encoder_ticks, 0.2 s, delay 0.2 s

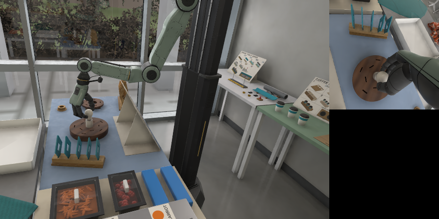R joints 20 15 86 7 -93 -41, 534 -138 890, -41 -17 -90, 83 35 -44, 36, tips 21 29 149, 31 84 150, 9 84 150, -14 52 67. Torso joints 792. Base. Camera 815 974 1486, -52 -73 -44, -84 53 11
2271,2215,3027,2133,992,1578,36,21,29,149,31,84,150,9,84,150,-14,52,67,792,0,0,2048

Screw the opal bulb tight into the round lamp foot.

2271,2197,3054,2058,1014,1989,21,21,43,145,30,77,148,8,79,147,-14,52,67,792,0,0,2048
